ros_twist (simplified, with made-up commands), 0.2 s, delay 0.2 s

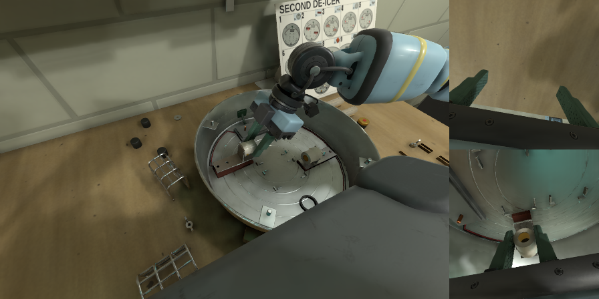R 424 -223 59, 1 44 -90, -100 0 -1, 31. L 342 412 149, 0 -1 -100, 0 -100 1, 110. Base. Head -26 52. Camera 192 -33 414, 56 -27 -78, -43 -90 0

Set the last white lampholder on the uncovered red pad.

right_twist: {linear: {x: 0.000, y: 0.000, z: -0.009}, angular: {x: 0.00, y: 0.00, z: 0.00}}
right_gripper: {position: 0.000}
left_twist: {linear: {x: 0.000, y: 0.000, z: 0.000}, angular: {x: 0.00, y: 0.00, z: 0.00}}
left_gripper: {position: 0.110}
cmd_vel: {linear: {x: 0.000, y: 0.000}, angular: {z: 0.00}}
head: {pan: 0.00, tilt: 0.00}
